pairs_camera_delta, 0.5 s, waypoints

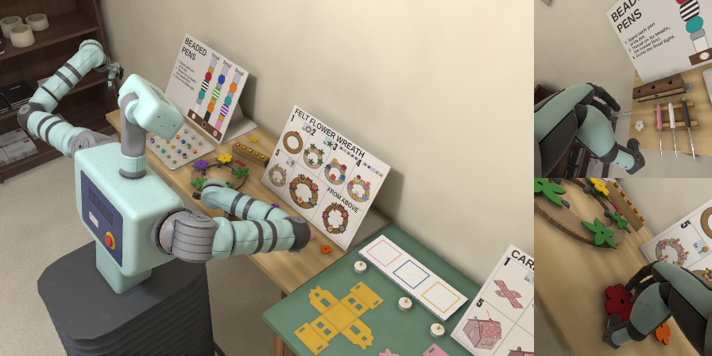R -110 113 1749, 2 73 69, 55 -58 60, 26, tips 13 13 91, 13 66 92, 5 37 60. L -553 -346 1939, 0 75 66, -23 65 -73, 31, tips 13 -10 91, 13 -69 92, 5 -36 63. Base. Camera 1253, 0 -75 -66

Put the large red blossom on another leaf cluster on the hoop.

R: position x=+4 y=-59 z=+9 rotation rx=-0.2 ry=+4.6 rz=+3.7 grip=-2 thumb thumb_x=+0 thumb_y=+1 thumb_z=+0 index index_x=+0 index_y=-2 index_z=+0 middle middle_x=+0 middle_y=+0 middle_z=+0 | L: position x=-1 y=+0 z=-1 rotation rx=+0.0 ry=+0.0 rz=+0.0 grip=+1 thumb thumb_x=+0 thumb_y=-1 thumb_z=+0 index index_x=+0 index_y=+1 index_z=+0 middle middle_x=+0 middle_y=+0 middle_z=+0 | base forward=+0 left=+0 turn_left=+0.0
